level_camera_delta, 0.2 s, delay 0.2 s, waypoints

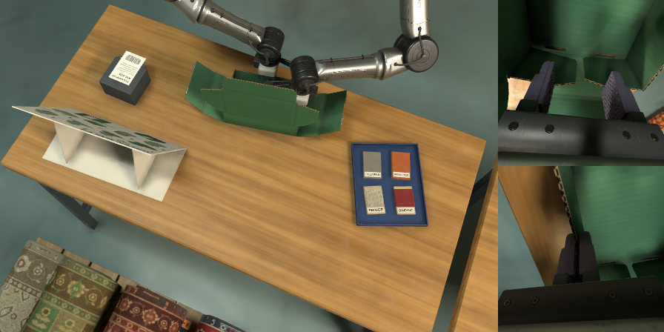R 48 1378 901, 0 100 0, -23 0 -97, 3. L 141 1362 795, 1 100 3, 24 -3 97, 60. Base. Camera 1449, -1 92 39, 100 1 0

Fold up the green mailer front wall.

R498502500500502500523 L500510500497500500501 B500500500
